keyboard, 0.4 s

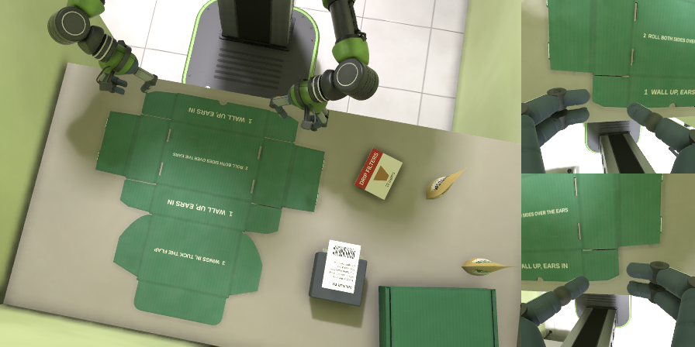R -315 1272 443, 12 95 -28, -97 17 15, 40, tips 0 -29 130, 12 28 131, -12 28 131. L 78 1271 365, -22 95 -21, -96 -17 24, 40, tips 0 29 129, 12 -28 131, -12 -28 131. Base. Camera 1383, 0 98 18, 100 0 0

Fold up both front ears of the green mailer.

R> f29 s1 L> f29 s1 x1
